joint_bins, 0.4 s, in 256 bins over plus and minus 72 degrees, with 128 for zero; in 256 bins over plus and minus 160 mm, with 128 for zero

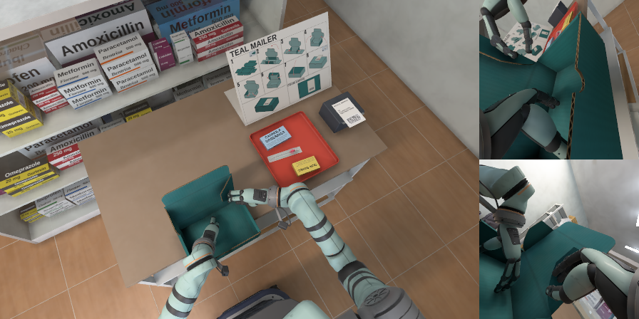R joints 19 17 0 115 86 -67 -23, 504 -107 840, 37 53 -76, 45 61 65, 17, tips 12 24 104, 18 55 105, 3 52 104. L joints 34 15 -39 111 38 -95 38, 462 6 733, 13 11 -99, -74 67 -2, 81, tips 13 10 102, 17 -85 105, 3 -90 105. Torso joints 172. Base. Camera 258 2 1719, 38 -20 -91, -46 -89 0

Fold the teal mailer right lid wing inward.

130 119 123 130 98 137 141 59 128 128 128 128 128 128 128 129 129 128 128 128 128 128 128 128 222 128 128 128 128 128 128 128 128 128 128 128 128 128
